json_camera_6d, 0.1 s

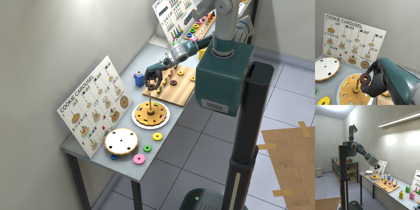R -29 -94 1960, -17 90 39, -90 -31 32, 21, tips 15 22 124, 15 70 125, 7 45 64, -10 43 56, -22 42 51. Base. Camera 1530, -2 -70 -72
{"arm": {"position": [-0.029, -0.094, 1.960], "rotation": [-0.413, 0.297, -0.861, -0.895, -0.306, 0.324], "gripper": 0.021, "thumb": [0.015, 0.022, 0.124], "index": [0.015, 0.070, 0.125], "middle": [0.007, 0.045, 0.064], "ring": [-0.010, 0.043, 0.056], "little": [-0.022, 0.042, 0.051]}, "base": [0.000, 0.000, 0.000]}

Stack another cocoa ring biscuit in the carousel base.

{"arm": {"position": [-0.032, -0.090, 1.957], "rotation": [-0.413, 0.297, -0.861, -0.895, -0.305, 0.324], "gripper": 0.005, "thumb": [0.016, 0.028, 0.123], "index": [0.016, 0.064, 0.124], "middle": [0.007, 0.044, 0.063], "ring": [-0.010, 0.043, 0.056], "little": [-0.021, 0.041, 0.052]}, "base": [0.000, 0.000, 0.000]}
